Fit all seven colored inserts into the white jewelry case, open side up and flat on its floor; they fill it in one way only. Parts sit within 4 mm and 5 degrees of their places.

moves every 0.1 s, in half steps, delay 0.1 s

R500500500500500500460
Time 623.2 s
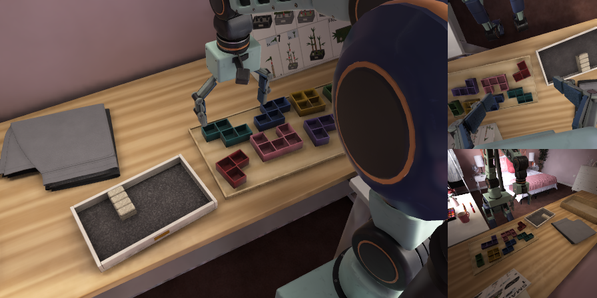C549 R504660412500600499411500454138e550555345

R500514502500498500460
R499538508500494500460
R500564512500492500460
R500584514500488500460
R500592514502486500460
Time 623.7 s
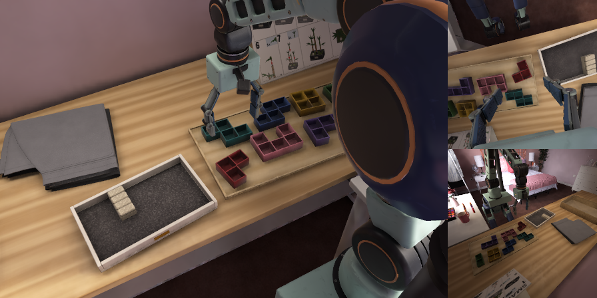C549 R504670414500600499414500449096e548557349

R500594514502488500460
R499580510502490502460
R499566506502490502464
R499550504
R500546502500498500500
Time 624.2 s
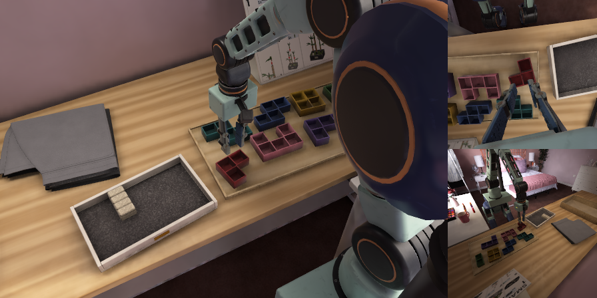C549 R504692416500600500420500441024e541563360

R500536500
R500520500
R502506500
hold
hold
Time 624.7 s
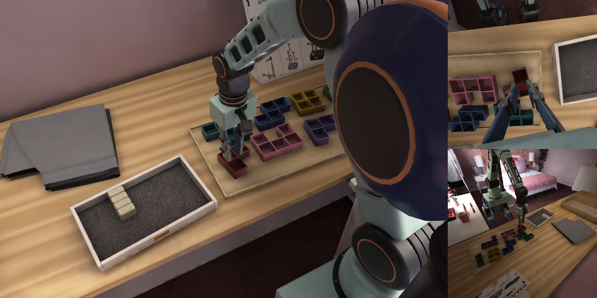C549 R504698417500600500420500440024e539566364

R500500502
R500500516
R502500529
R503500521
R501500506
hold
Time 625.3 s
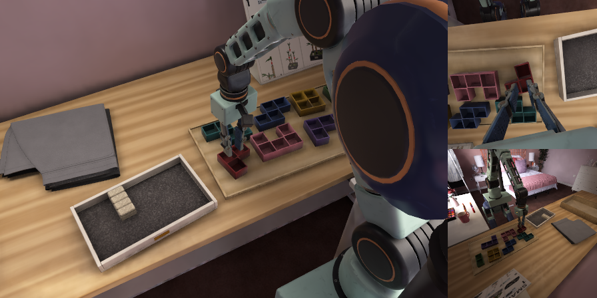C549 R505698421500600499420500440024e539568367

hold
hold
R500498514502498500500
R501498524
R502500518
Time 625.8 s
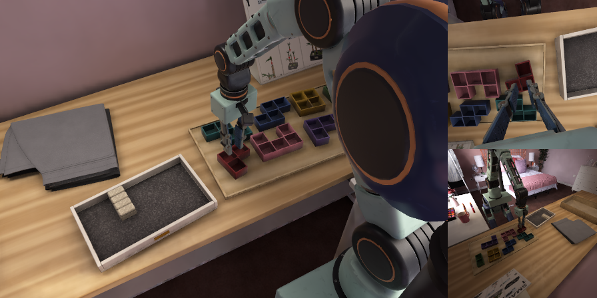C549 R505698423500600501420500440024e539568367

hold
hold
hold
R500512502
R500526502
R500536500
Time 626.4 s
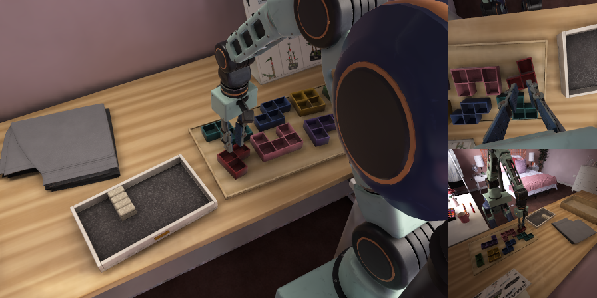C549 R505699424500600501420500440024e539569369

R500536500
R500528500
R500520500
R500510500
hold
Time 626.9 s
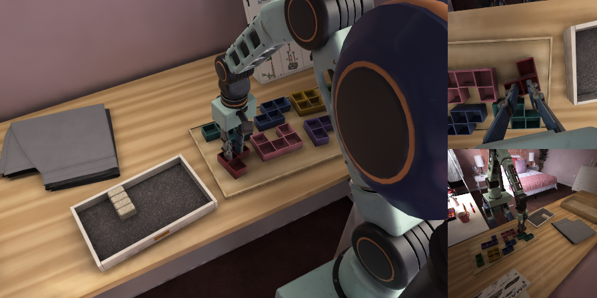C549 R505707424500600500420500440024e536573372

hold
R500500500500500500476
hold
hold
hold
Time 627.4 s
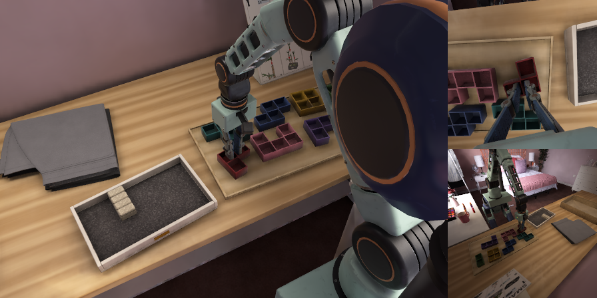C549 R505707424500600500420500440007e536573373

hold
hold
R500494500
R500482500
R500464500
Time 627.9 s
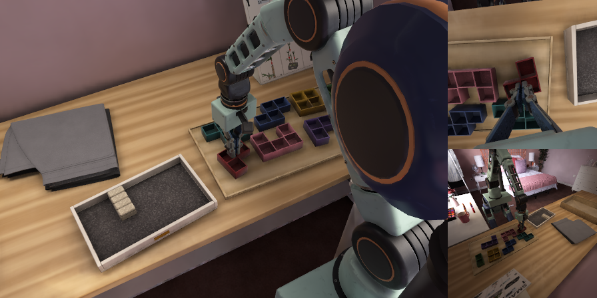C549 R505707424500600500420500440002e536573372

R500446500
R498446498500496498500
R495462493498490498500
R487476488498482500500
R484476484500476500500
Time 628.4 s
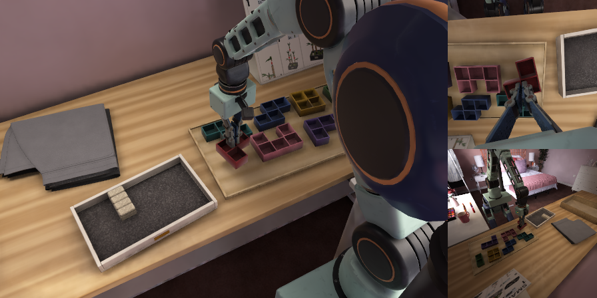C549 R504695423500600500424500435002e539568367

R480474481500472500500
R478474479500470500500
R480480481498474500500
R482486484500480500500
R487492488500486500500
